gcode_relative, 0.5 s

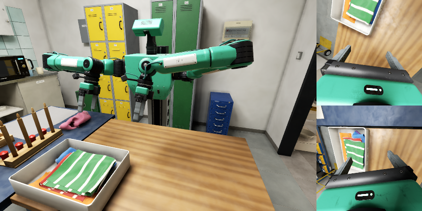R 521 -187 227, 32 -11 -94, -93 -21 -29, 110. L 536 94 231, 33 -12 -94, -93 -21 -30, 110. Base. Camera 1081 338 516, -89 -25 -38, -27 96 0

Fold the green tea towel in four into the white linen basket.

T1 G91 G1 X-21.1 Y6.5 Z4.5 A0.3 B0.6 C2.1 S110.0
T2 G91 G1 X-14.7 Y22.0 Z4.9 A0.1 B0.9 C2.5 S110.0
